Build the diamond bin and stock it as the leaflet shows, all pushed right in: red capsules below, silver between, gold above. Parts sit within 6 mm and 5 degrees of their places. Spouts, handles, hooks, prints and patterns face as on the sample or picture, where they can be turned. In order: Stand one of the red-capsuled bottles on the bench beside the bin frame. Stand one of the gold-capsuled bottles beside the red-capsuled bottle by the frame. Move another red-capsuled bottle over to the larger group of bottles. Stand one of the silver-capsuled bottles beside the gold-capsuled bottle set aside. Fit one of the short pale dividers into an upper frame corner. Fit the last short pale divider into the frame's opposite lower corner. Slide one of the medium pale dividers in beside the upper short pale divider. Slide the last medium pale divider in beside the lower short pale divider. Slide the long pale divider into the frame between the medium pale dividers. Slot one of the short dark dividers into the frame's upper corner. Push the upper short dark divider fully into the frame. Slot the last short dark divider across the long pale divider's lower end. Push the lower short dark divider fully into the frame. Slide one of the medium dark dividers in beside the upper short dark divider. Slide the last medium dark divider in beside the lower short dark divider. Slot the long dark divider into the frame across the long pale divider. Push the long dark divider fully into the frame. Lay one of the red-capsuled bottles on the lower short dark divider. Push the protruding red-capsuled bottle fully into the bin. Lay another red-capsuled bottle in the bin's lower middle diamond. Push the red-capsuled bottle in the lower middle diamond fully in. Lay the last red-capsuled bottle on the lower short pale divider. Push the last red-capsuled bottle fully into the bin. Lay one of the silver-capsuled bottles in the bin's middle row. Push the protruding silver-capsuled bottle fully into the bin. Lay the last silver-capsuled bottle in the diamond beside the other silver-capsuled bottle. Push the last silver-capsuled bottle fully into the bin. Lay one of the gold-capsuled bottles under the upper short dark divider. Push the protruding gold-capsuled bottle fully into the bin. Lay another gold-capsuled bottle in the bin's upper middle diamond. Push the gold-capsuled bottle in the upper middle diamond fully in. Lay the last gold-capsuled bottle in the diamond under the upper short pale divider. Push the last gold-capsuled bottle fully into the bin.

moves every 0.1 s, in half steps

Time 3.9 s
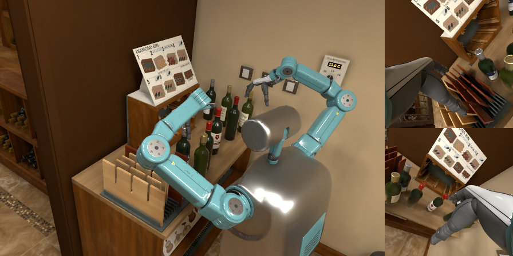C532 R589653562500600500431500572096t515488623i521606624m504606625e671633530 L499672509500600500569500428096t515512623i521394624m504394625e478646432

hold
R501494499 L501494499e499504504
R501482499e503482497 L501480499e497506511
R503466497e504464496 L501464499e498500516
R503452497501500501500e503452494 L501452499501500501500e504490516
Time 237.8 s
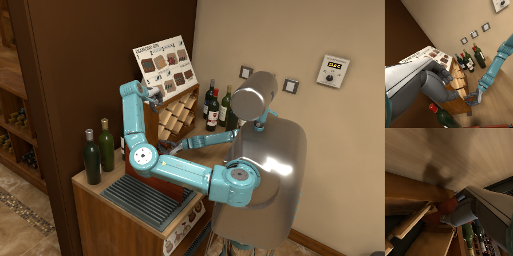C532 R477748591414489551460577450009t515533625i521558625m503556626e595711578 L474657530526592531478536409030t515476624i521431626m505431625e472656434

Rt500495499i500506500m501507500
Rt500498499i500504500
hold
Rm500502500
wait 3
R503500497
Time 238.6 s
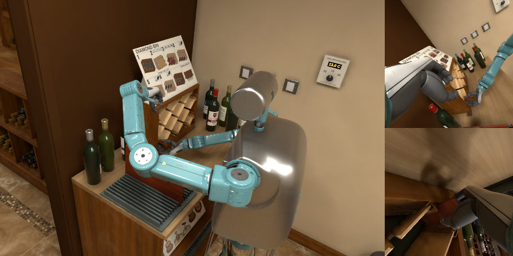C532 R477748591414489551460577450018t515530624i521563625m504563625e595710578 L474657530526592531478536409030t515476624i521431626m505431625e472656434

R520500486
R539500474
R558500463
R567498457
R560500461
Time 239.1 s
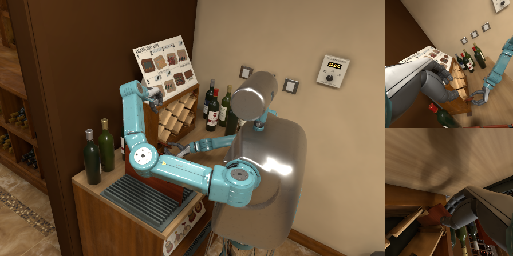C532 R489747583414489550461577450019t515530624i521563625m504564625e607712575 L474657530526592531478537409030t515476624i521431626m505431625e472656434

R544500471
R524500485
hold
hold
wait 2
Rt500505500i500495500m500495500
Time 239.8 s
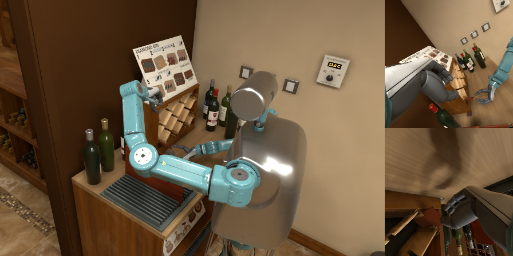C532 R495747579414489551460577450019t515530624i521563625m504564625e613712572 L474657530526592531478536409030t515476624i521431626m505431625e472656434

hold
Ri500495500m500495500
Rt500504500i500495500m500495500
Rt500504500i500495500m500495500
Rt500504500i500494500m500495500
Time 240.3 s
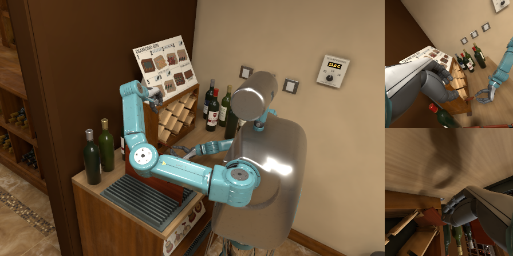C532 R495747579414489551460577450005t515536624i521556626m504556626e613712572 L474657530526592531478536409030t515476624i521431626m505431625e472656434

Rt500504500i500495500m500494500
Rt500504500
Rt500504500
Rt500503499i500496499m500498499
R496500501t501509497i499492497m500497498
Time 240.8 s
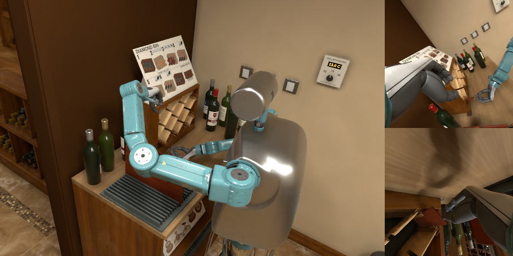C532 R495747579414489551460577450000t515541625i521552626m504550625e613712572 L474657530526592531478536409030t515476624i521431626m505431625e472656434

R489498508t501514495i499490496m501496498
R477498517t501509497i499493497m501498499
R466498525t501503499i500497499m501500500
R460500528m499500500
R456500529i500497499
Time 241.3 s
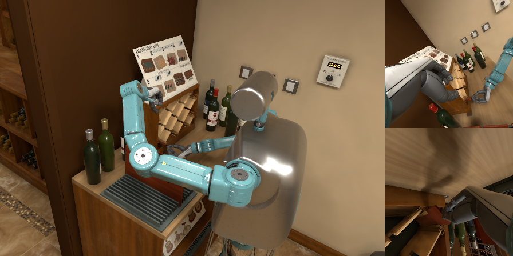C532 R488747584414489551460577450000t515541624i521551626m505550625e606712575 L474657530526592531478536409030t515476624i521431626m505431625e472656434

R457500528t500503499i500497499m500499500
R461500526
R470500521
R477500514
R486500508
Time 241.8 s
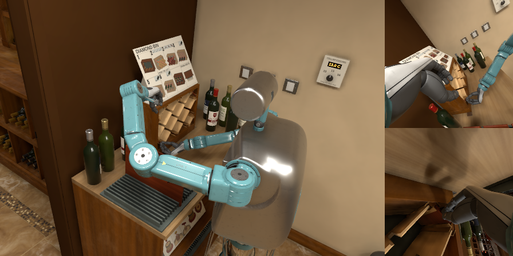C532 R479747589414489550460577450000t515541624i522549625m505549625e596710578 L474657530526592531478536409030t515476624i521431626m505431625e472656434

R493498507i499497499
Rt501503499
hold
Ri500499499
Rt501504498 L500514500497502503500t500495500i500506500m499504500
L506536500491506506500
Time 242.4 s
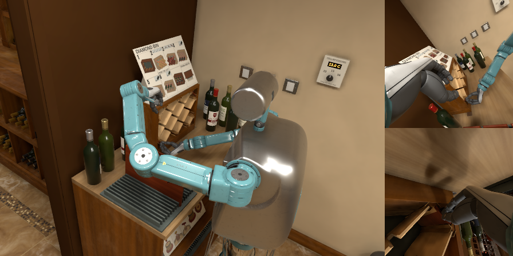C532 R479747590414489550461577449000t514540624i521549625m505548624e596710578 L474658530525592530477536409028t515475624i521432626m504431625e472656434

Ri500499500 L510562499484512510500m500504500e501504507
Rt500503499 L516584496479516515500i500502499m500501500
L517594492474518519500t501493498i500506498m500502499
L519598490474520522500t500501500i500501500m500500501
L517594495474520522500t501494498i500504499m500502499
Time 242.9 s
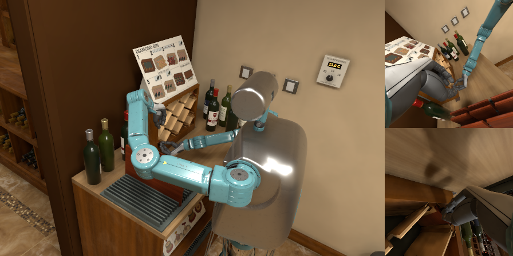C532 R479747590414489550461577449000t514539624i521548625m505548624e596710578 L478680527513599508460513409015t516468623i521440624m504436625e473660437

L516588502474520522500t501490497i500507498m500504499
Ri501500500 L514582506476518521500t500501501i500498501m500501500
Rt500503499 L513582510479516521500t500501501i500498501m500500501
L508578509483512517500t499507503i500493502e515510530
Ri500501500 L504566504491506508500
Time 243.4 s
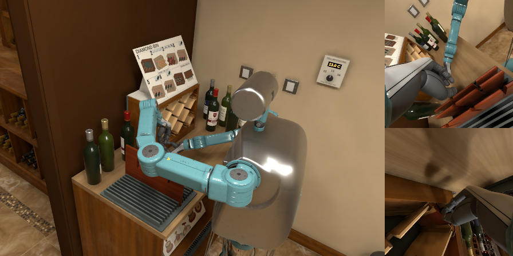C532 R478747589414489550461577449000t514539624i522548625m505548624e596710578 L481703528494599487447486417013t516467624i521439625m504437625e477663446

L500544503497502503500
L499520501t500501500
L499506501
hold
hold
hold
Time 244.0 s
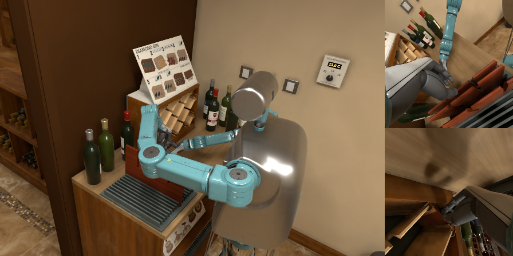C532 R478747590414489550461577449000t514539624i522549625m505548624e596710578 L481708528493599486446484417018t515469624i521437626m504437625e477665447

hold
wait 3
L497516500
L497530500
L499532501
L500526506
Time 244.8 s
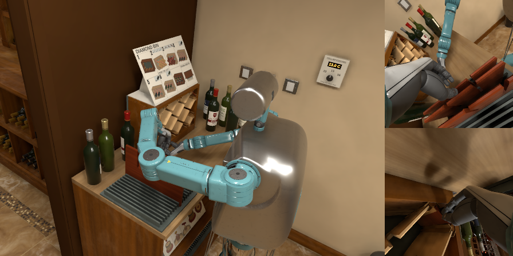C532 R478747590414489550461577449000t514539624i522549625m505548624e596710578 L481714528493599485446484417018t515470624i521437626m504437625e477668446

L504526510
L507528513
L507532513
L506534511
L503540506
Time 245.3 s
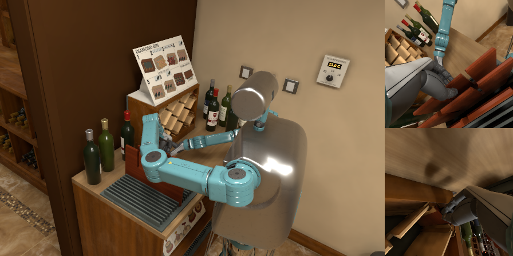C532 R478747590414489550461577449000t514539624i522549625m505548624e596710578 L483722530493599485446484417018t515470624i521437626m504437625e480672449

L500546500
L499546499
L497542500
L497524500e500506500
L500508500
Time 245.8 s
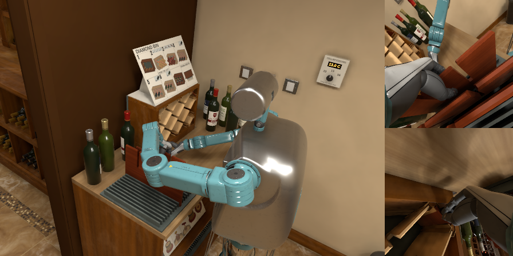C532 R478747590414489550461577449000t514539624i522549625m505548624e596710578 L483731530493599485446484417018t515470624i521437626m504437625e481677449

hold
hold
Lt500498500i500502500m500502500
L499502501t500495500i500506500m500505500
Lt500495500m500505500
Lt500495500i500506500m500505500
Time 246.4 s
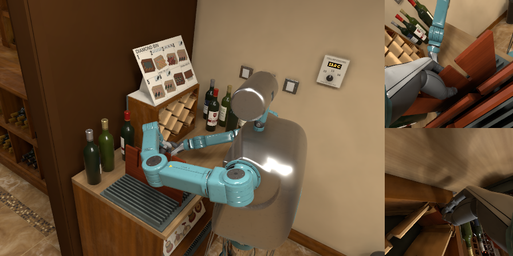C532 R478747590414489550461577449000t514539624i522549625m505548624e596710578 L483731530493599486446484417010t515466625i521441626m504441625e481677449

Ri500499500 L499500501t500495500i500506500m500505500
Lt500499500i500506500m500505500
Lt500497499i500503499m500501499
Lt501488496i499506497m500502498
Lt502480492i499510495m500503497
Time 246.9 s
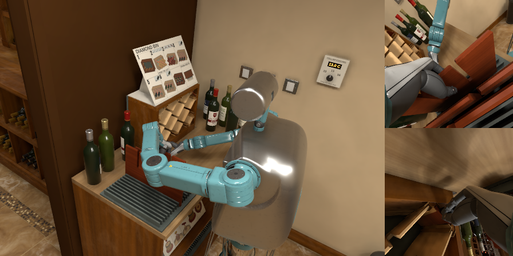C532 R478747589414489550461577449000t514539624i522548625m505548624e596710578 L483731530493599486446484417006t515465625i521445626m504444625e481677449

Lt502479491i499512494m501505497
Lt502480492i499514494m501507497
Lt502481493
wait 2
L499476501
L500452500
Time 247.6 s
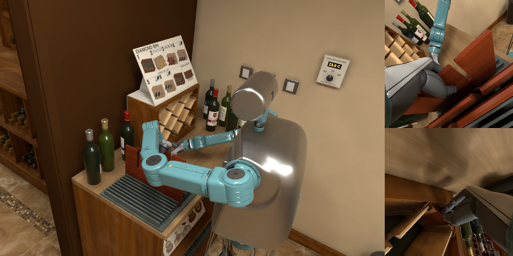C532 R478747589414489550461577449000t514539624i522548625m505548624e596710578 L483728530493599486446484417004t515463624i520445625m505444625e480676449

Ri500501500 L500434500
L500426500
L499420501
L500422500501500499500
L506424494509500492500e487468484
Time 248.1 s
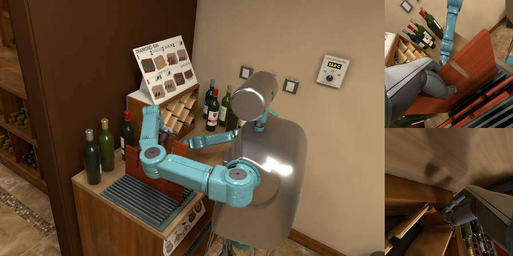C532 R478747590414489550461577449000t514539624i522549625m505548624e596710578 L483708530494599487446486417004t515463624i520444625m505444625e478667448

L511430489516500485500e482482467
L514436483521498479500e479500456
L514440480526498475500e479516447
L514442475527496473500e480522442
L512442466529494475500
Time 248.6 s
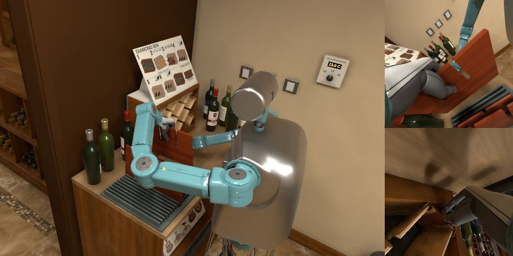C532 R478747590414489550461577449000t514539624i522549625m505548624e596710578 L488691525514598510448516416003t515463624i520444625m505444625e473668436

L506440455527492476500
Ri500499500 L501438443526490478500
L501434441527490479500
L502432442527492479500
L502442453521494482500
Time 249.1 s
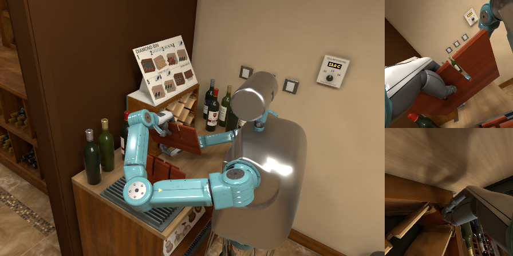C532 R478747589414489550461577449000t514539624i522548625m505548624e596710578 L490673511530588536461546420003t515463624i520444625m505444625e470675415

L502458467516496487500
L502478484
L500492497
hold
hold
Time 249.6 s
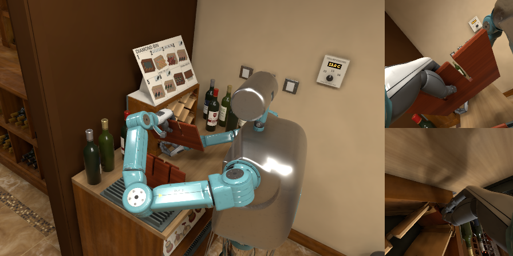C532 R478747589414489550461577449000t514539624i522548625m505548624e596710578 L490669508533585541464551422003t515463624i520444625m505444625e471676410

R507498499
R520498489
R534500478i500501500e537508483
R543500472e544510479
R537502472t500503499
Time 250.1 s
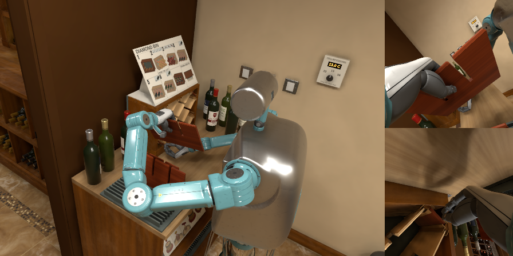C532 R486747585414489550461577450000t514540624i522550625m505549625e603711576 L490669508533585541464551422003t515463624i520444625m505444625e471676410

R526502478
R513502487
Ri499498500
Rt500503500
Ri499498499
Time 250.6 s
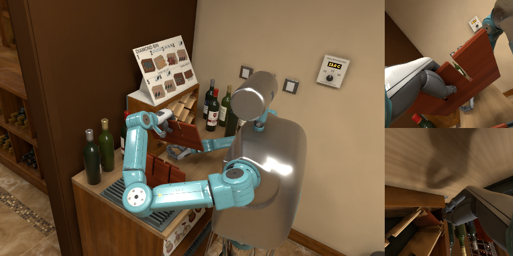C532 R488748583414489551460577450000t514540624i522550626m505549625e606712574 L490669508533585540464551422003t515463624i520444625m505444625e471676410

hold
R497496497500498503500
R493484487500492508500t500503499
R486470474503484514500t500503499
R482456462505476523500
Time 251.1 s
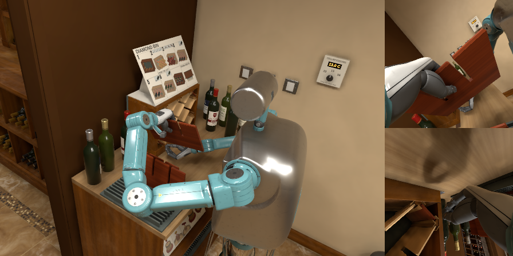C532 R486743578412481543459574447000t514541624i522551625m505549625e607712574 L490669508533585540464551422003t515463624i520444625m505444625e471676410

R481442449508468531500
R487432435509462538500
R497424425512458541500
R509422418514454543500
R524426413514450543500t500503499i499497499e506510486
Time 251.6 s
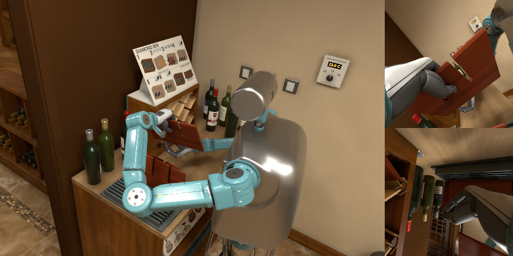C532 R486722558415447506456564437000t514541624i522551625m505549625e608715571 L490669508533585540464551422003t515463624i520444625m505444625e471676410

R538434413515450541500e506512483
R549444416516450540500e506510486
R556454423517454537500i500497499e504508487
R557466436514458531500e503508489
R554478447511464526500e502506490
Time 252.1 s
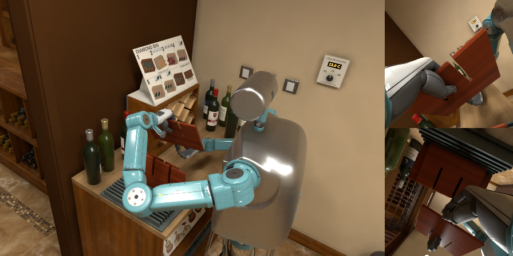C532 R501709536443425466464560428000t514541624i521550625m505549625e610717567 L490669508533585540464551422003t515463624i520444625m505444625e471676410

R546486461508472520500e502506493
R531490475507480513500e500504494
R517496486504488507500
hold
hold
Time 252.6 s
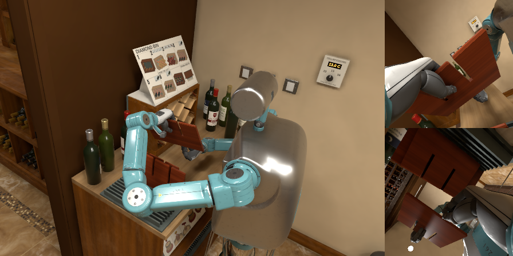C532 R507707531454423456468560427000t514541624i521550625m505549625e610718566 L490669508533585540464551422003t515463624i520444625m505444625e471676410

R503508509
R505512514t500501500i500501500m500502500
R503504509t500493501i500508501m499510501
R497492503t500486500i500517501m500513500
R496492499t501485500i500516500m500515500
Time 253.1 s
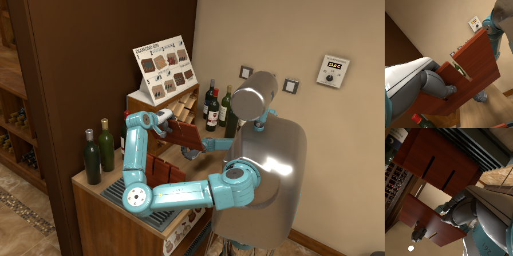C532 R507707532454423456468560427013t514533624i521561626m504559625e610718566 L490669508533585540464551422003t515463624i520444625m505444625e471676410

Rm500511500
Rt501495500i500504499
hold
hold
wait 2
R496500487493500504500 L501496499501500499500
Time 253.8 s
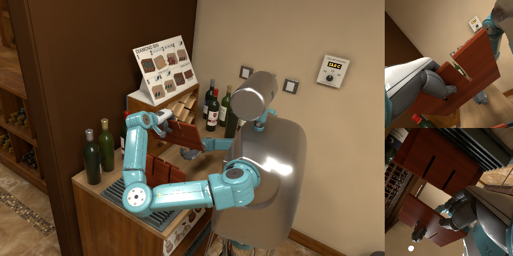C532 R507707532454423456468560427028t515525624i521568625m504568626e610718566 L490669508533585540464551422003t515463624i520444625m505444625e471676410

R489500474487500507500 L501494499503500497500
R486502469484502507500 L500494497
R488502470484502507500 L500494497501502499500
R493502482 L501496499
hold
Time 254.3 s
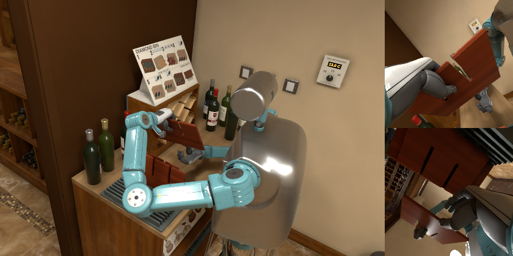C532 R505707526459415467465549420028t515525624i521568625m504568626e606724558 L490668508535584541464553423003t515463624i520444625m505444625e471676410

R500500500500500500500
hold
hold
Lt501481493i500513495m500506497
hold
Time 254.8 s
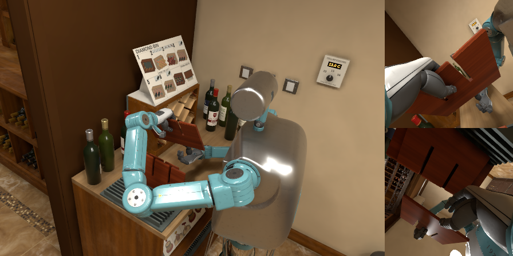C532 R505707526459415467464549420028t515525624i521568625m504568626e606724558 L490668508535584541464553423003t515463624i520444625m505444625e471676410

hold
L501498499
hold
hold
hold
